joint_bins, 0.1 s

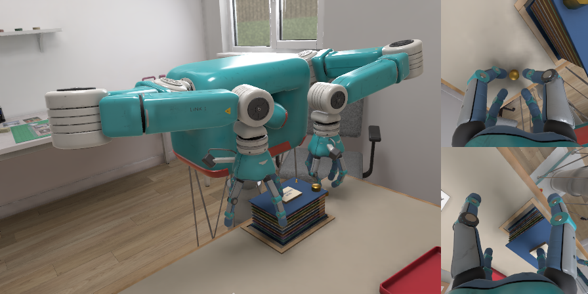R joints 80 77 -69 132 98 -85 -19, 347 -262 951, 0 1 -100, -1 100 1, 126, tips 0 -73 123, 72 0 123, 0 73 123, -72 0 123. L joints 98 25 -82 109 -87 79 16, 331 -6 911, 2 0 -100, 5 -100 0, 39, tips 0 27 123, 26 0 123, 0 -26 122, -26 0 123. Torso joints 401. Base. Camera 780 -653 1308, -76 55 -36, 61 79 -8

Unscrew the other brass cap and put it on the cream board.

128 128 128 128 128 128 128 237 128 128 128 128 128 128 128 128 128 128 128 128 131 127 134 122 133 134 93 82 128 128 128 128 128 128 128 128 128 128 128 128 128 128 128 128
